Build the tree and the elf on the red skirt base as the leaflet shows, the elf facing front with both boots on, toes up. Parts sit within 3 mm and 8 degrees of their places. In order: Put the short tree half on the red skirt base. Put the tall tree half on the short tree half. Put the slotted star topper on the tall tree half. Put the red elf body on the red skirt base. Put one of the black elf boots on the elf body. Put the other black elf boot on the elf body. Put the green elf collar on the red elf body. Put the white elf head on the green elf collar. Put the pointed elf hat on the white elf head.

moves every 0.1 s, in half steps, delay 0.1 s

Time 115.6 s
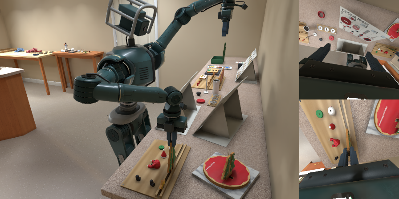C522 R519623426501600501591500459008e446553410 L604528551500600500457500410110e552502595

R500480500
R502462499
R508454498500494500500
R518452495500486500500
R545446486500468500500
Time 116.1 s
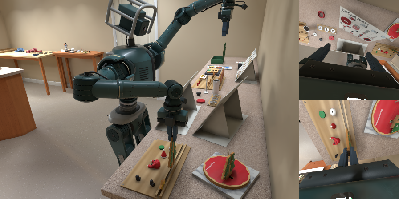C522 R520615426501600501592500461008e446552410 L604528551500600500457500410110e552502595

R573438478500448500500
R592434472500432500500
R606432469500424500500
R611434466498420501500
R611438466498418501500
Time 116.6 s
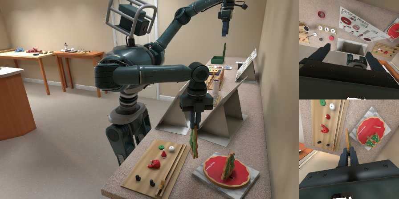C522 R543597419500600501599500517008e464543412 L604528551500600500457500410110e552502595

R608448468500426500500e609478545
R600460470499438498500
R586478473499456498500
R570496477497476499500
R543506483497490499500
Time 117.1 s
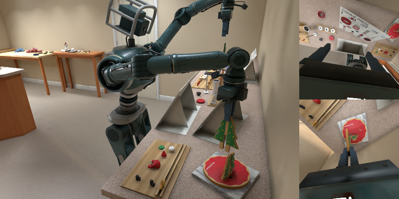C522 R569587411500600501574499567008e494540424 L605528551500600500457500410110e552503595

R520506491
R504504495
hold
hold
hold
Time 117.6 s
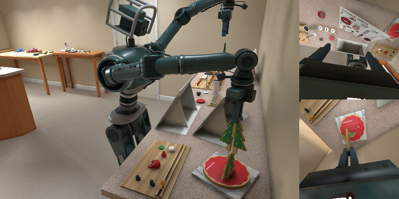C522 R573588410500600500572500569008e501541429 L604528551500600500457500410110e552503595

R499514498
R499530498
R499544498
R500552500
R500552500
R500546500
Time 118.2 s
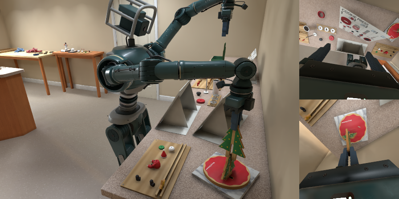C522 R573597410500600500572500569008e500545427 L605528551500600500457500410110e552503595

R500536500
R498530501
R500526500
R500526500
R500532500
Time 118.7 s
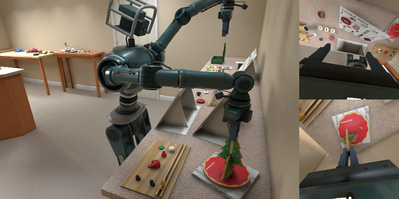C522 R573607410500600500572500569008e500550425 L604528551500600500457500410110e552503595

R500538500
R499538498
R500534500
R500532500
R500528500
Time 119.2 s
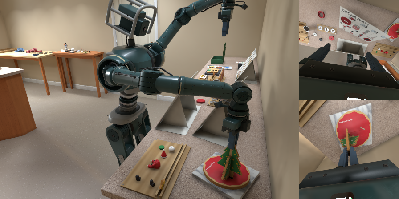C522 R573616410500600500573500569008e500554425 L604528551500600500457500410110e552503595

R500518500
R500510500
hold
hold
R500502500500500500510
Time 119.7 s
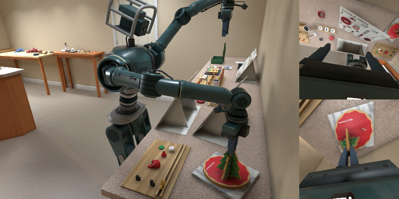C522 R573621410500600500572500569008e500556424 L604528551500600500457500410110e552503595

hold
hold
hold
R500490500
R500472500
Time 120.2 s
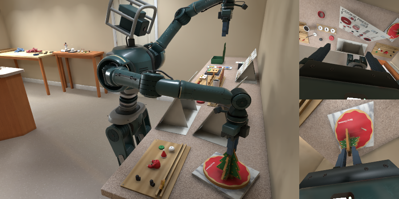C522 R573621410500600500572500569018e500556424 L604528551500600500457500410110e552503595

R495464498500504500500
R484468495500512500500e484476491
R464480488500522500500e461476478
R437492482500536500500
R413508475500550500500
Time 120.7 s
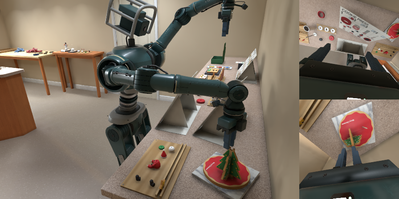C522 R568614408500600500581500559018e495551422 L605529551500600500457499410110e552503595

R398524469500560500500
R390536467501566502510
R391544469501570502500
R394550469500568500500
R394554469500566500500
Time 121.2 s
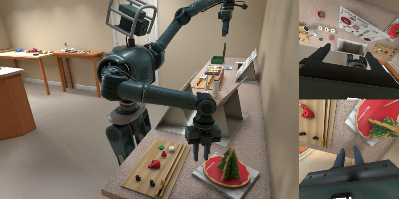C522 R539622399500600500600500503028e469552411 L604528551500600500457499410110e552503595

R398554472500560500500
R405554477501550502500
R418548484501536502500
R436538492500518500500
R461526499500506500500
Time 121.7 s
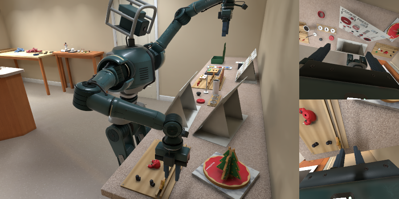C522 R513637393500600500591500458028e442560410 L604528551500600500457499410110e552503595

R482514501
R496504500
R498500501
hold
R500500500
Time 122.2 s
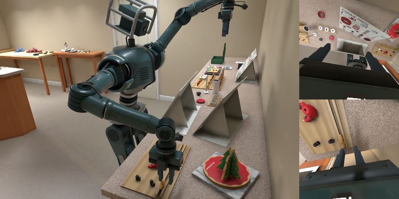C522 R510638393500600500591500458028e441560410 L605528551500600500457500410110e552503595

hold
R498506508
R488514525
R482526530
R485534527499500498500
R493536516
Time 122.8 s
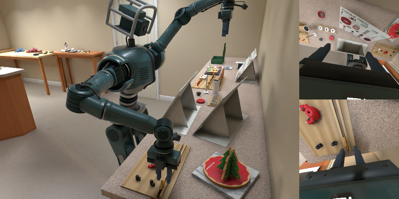C522 R508642397500600500591500458028e438561410 L604528551500600500457500410110e552503595

R497532506
R499520503
R500508500
R500500500498500501480
R500500500
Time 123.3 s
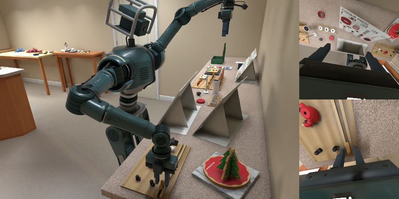C522 R507648400501600500591499458028e439563410 L604528551500600500457500410110e552503595

R500500500500500500500
R500500500
hold
hold
R500490500
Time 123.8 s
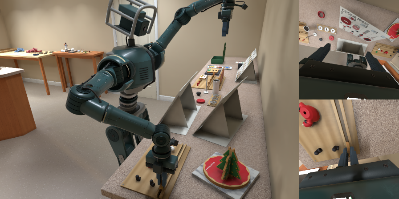C522 R507648400500600499591499458008e439563410 L604528551500600500457500410110e552503595

R500470500
R504456500
R509454500500502500500
R529450502500504500500
R555440504500510500500
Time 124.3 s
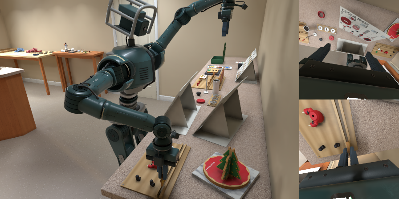C522 R509639400501600499590499457008e437562411 L604528551500600500457500410110e552503595

R580432508501514502500
R597428515501518502500e590466494
R609426520500520500500e598458500
R610428521500522500500
R611432523500522500500
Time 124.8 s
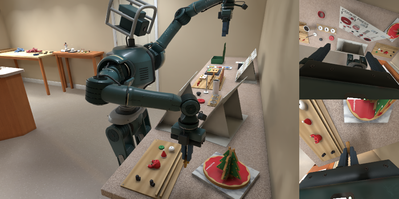C522 R533620403500600500582500443008e456554409 L605528551500600500457500410110e552503595

R616434523500522500500
R616444520498520501500
R614456517497518499500
R603474512499514498500
R579498507499508498500
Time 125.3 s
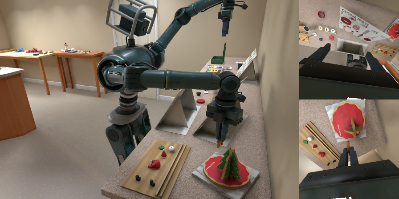C522 R564605409500600500570500429008e487547418 L605528551500600500457500410110e552503595

R551510501499504498500
R524510498
R505506497
R501502497
hold
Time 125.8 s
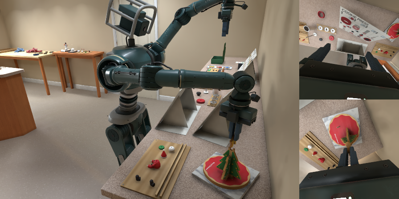C522 R574606410500600500568500427008e500550425 L604528551500600500457500410110e552503595

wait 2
R496516500
R496528500
R497530499
R500524500
R498522501
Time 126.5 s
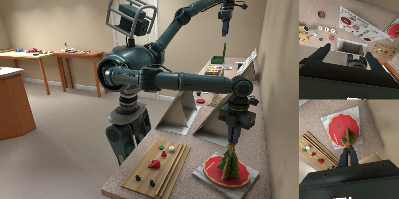C522 R573611410500600500568500427008e499551425 L604528551500600500457500410110e552503595

R500520500
R500516500
hold
R500502500
R500502500
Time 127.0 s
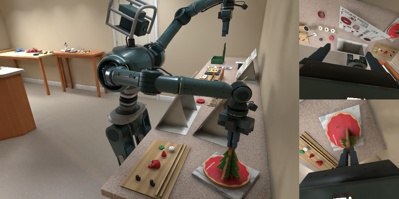C522 R573615410500600500568500427008e499553424 L604528551500600500457500410110e552503595

hold
hold
R500502500500500500510
hold
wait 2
R500488500
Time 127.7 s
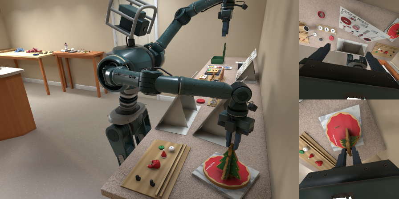C522 R573615410500600500568500427018e499554424 L605528551500600500457500410110e552503595

R500472500
R496464500500504500500
R486470499502510499500
R462482498503520496500e452482472
R436496499504532495500e417482457
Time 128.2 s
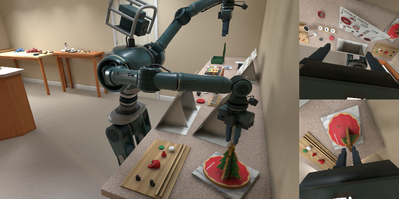C522 R571609410501600501564500423018e494550421 L605529551500600500457499410110e552503595

R413512504505544493500e397490450
R399530515506552490500
R393542525505556488540
R395550533505558488540
R400554539502558487540
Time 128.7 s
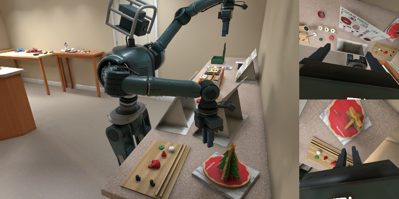C522 R548614412510600502529499404020e468550411 L604528551500600500457499410110e552503595

R402558543502558487500
R402558545500556488500
R403560547499554489500
R407558547499550489500
R412556544498544492500
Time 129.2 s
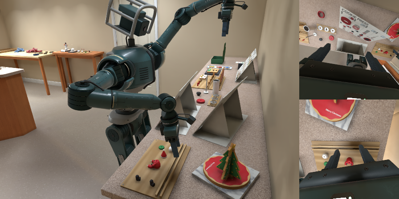C522 R521629424521598494476499403060e438560411 L604528551500600500457499410110e552503595

R426548536497534495500
R446540526498522496500
R465530515499510498500
R485516506
R494506501
